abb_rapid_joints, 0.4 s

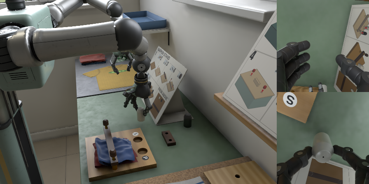R joints 95 8 -113 92 -64 7 48, 483 22 80, -5 6 -100, -59 80 8, 31, tips 0 -26 144, 23 85 142, 0 23 146, -23 86 141. L joints 123 58 -126 126 -74 9 -19, 425 300 191, 0 -1 -100, 99 12 0, 46, tips 0 33 145, 23 -31 146, 0 -31 146, -23 -31 147. Torso joints 741. Base. Camera 377 -990 662, 9 90 -43, 99 -12 -6
T_ROB_R: MoveAbsJ [95.4,7.7,-113.0,92.1,-64.0,7.3,48.3], vmax, fine, tool0;
T_ROB_R: g_MoveTo 30.9;
T_ROB_R: Set_thumb [0.0,-25.5,144.4];
T_ROB_R: Set_index [23.0,84.8,141.9];
T_ROB_R: Set_middle [0.0,23.1,145.7];
T_ROB_R: Set_ring [-23.0,86.3,141.3];
T_ROB_L: MoveAbsJ [123.1,58.0,-126.0,126.2,-74.2,9.4,-19.2], vmax, fine, tool0;
T_ROB_L: g_MoveTo 45.7;
T_ROB_L: Set_thumb [0.0,32.5,145.2];
T_ROB_L: Set_index [23.0,-30.9,146.5];
T_ROB_L: Set_middle [0.0,-30.9,146.2];
T_ROB_L: Set_ring [-23.0,-30.6,146.6];
Set_torso [741.3];
Set_base [0.0,0.0,0.0];

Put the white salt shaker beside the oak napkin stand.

T_ROB_R: MoveAbsJ [98.2,22.5,-115.1,106.1,-63.7,4.2,46.1], vmax, fine, tool0;
T_ROB_R: g_MoveTo 16.5;
T_ROB_R: Set_thumb [0.0,-5.7,137.3];
T_ROB_R: Set_index [23.0,81.8,143.8];
T_ROB_R: Set_middle [0.0,-6.4,133.4];
T_ROB_R: Set_ring [-23.0,82.1,143.6];
T_ROB_L: MoveAbsJ [123.1,58.1,-126.1,126.2,-74.2,9.4,-19.4], vmax, fine, tool0;
T_ROB_L: g_MoveTo 45.4;
T_ROB_L: Set_thumb [0.0,32.5,145.3];
T_ROB_L: Set_index [23.0,-30.1,146.4];
T_ROB_L: Set_middle [0.0,-31.0,146.2];
T_ROB_L: Set_ring [-23.0,-30.7,146.6];
Set_base [0.1,0.0,0.0];
